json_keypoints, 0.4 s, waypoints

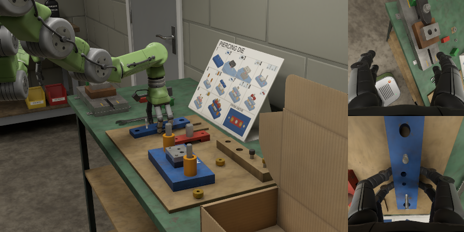R 556 113 30, 4 1 -100, -1 100 1, 50, tips 18 -32 146, 18 33 146, -18 33 146, -18 -32 146. L 287 522 166, 44 21 -87, 86 -38 34, 126, tips 18 74 147, 18 -74 147, -18 -74 147, -18 74 147. Base. Camera 14 -1324 616, 36 87 -34, 92 -40 -4
{"right": {"points": [551.4, 112.1, 149.5, 556.6, 78.4, 29.3, 555.8, 147.9, 29.9], "thumb": [18.4, -32.4, 146.4], "index": [18.4, 33.1, 146.4], "middle": [-18.4, 33.2, 146.2], "ring": [-18.4, -32.4, 146.1]}, "left": {"points": [233.5, 496.3, 270.3, 349.4, 493.7, 191.0, 224.1, 549.7, 140.7], "thumb": [18.4, 74.0, 146.6], "index": [18.4, -74.1, 146.5], "middle": [-18.4, -74.1, 146.5], "ring": [-18.4, 74.1, 146.5]}, "base": [0.0, 0.0, 0.000]}

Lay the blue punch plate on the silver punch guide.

{"right": {"points": [551.4, 96.6, 177.9, 558.4, 69.8, 57.9, 553.6, 124.6, 58.0], "thumb": [18.4, -6.0, 138.0], "index": [18.4, -3.6, 132.7], "middle": [-18.4, -3.9, 132.7], "ring": [-18.4, 3.4, 133.1]}, "left": {"points": [233.9, 496.6, 270.0, 349.8, 494.0, 190.7, 224.6, 550.0, 140.4]}, "base": [-0.1, 0.0, 0.000]}
